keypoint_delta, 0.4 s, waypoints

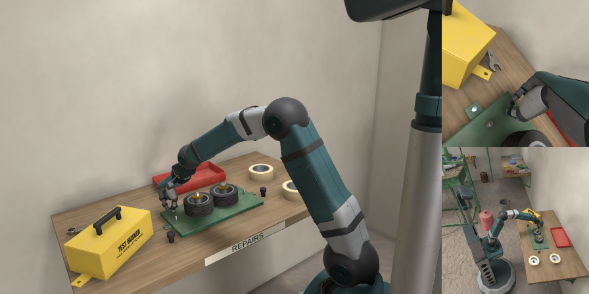R -211 554 969, 0 100 0, -76 0 65, 5, tips 15 34 124, 16 62 125, 7 45 63. Base. Camera 1434, -2 34 94, 100 7 0

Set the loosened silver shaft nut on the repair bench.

R501502500496500502503500496t500503499i500496499m500500500 B500500500
